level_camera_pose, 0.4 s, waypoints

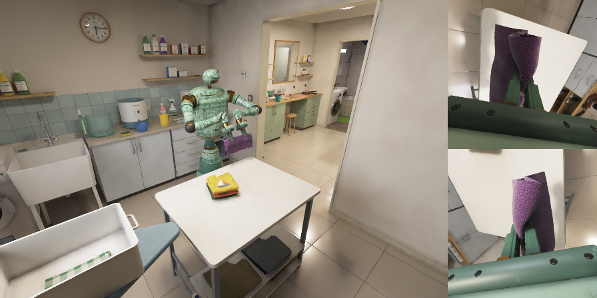R 57 610 1585, 33 85 -42, -53 53 66, 10. L 174 608 1678, 32 85 -42, 53 -53 -66, 9. Base. Camera 1637, -1 40 92, 100 2 0
R514653646533585458447553566010 L544652670532585458553447434009 B500500500

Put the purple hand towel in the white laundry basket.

R514611647529588462445548569005 L543611670528588462555452431004
